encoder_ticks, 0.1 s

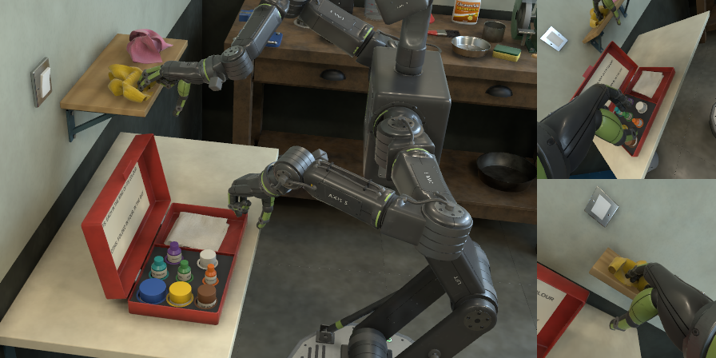R joints 118 13 -115 96 -136 70 -77, 614 1 1139, 52 -2 -86, 86 -4 52, 89, tips 15 -5 124, 24 99 125, 6 98 125, -10 40 66, -21 40 59. L joints 87 104 -78 130 106 -55 -16, 339 337 1054, 8 -6 -100, -78 62 -10, 40, tips 15 -19 124, 24 -74 125, 6 -75 125, -10 -40 66, -22 -39 60. Torso joints 440. Base. Camera 210 1626 1965, 6 -84 -53, -99 -10 5
3388,2192,744,3135,498,2839,1170,89,15,-5,124,24,99,125,6,98,125,-10,40,66,-21,40,59,3037,3237,1156,3527,3256,1426,1871,40,15,-19,124,24,-74,125,6,-75,125,-10,-40,66,-22,-39,60,440,0,0,2048

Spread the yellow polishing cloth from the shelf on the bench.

3393,2195,746,3156,506,2851,1175,74,15,-4,124,23,93,127,7,96,126,-10,40,67,-21,40,59,3036,3236,1156,3526,3256,1426,1871,40,15,-19,124,23,-74,125,6,-74,125,-10,-40,67,-21,-39,60,440,0,0,2048
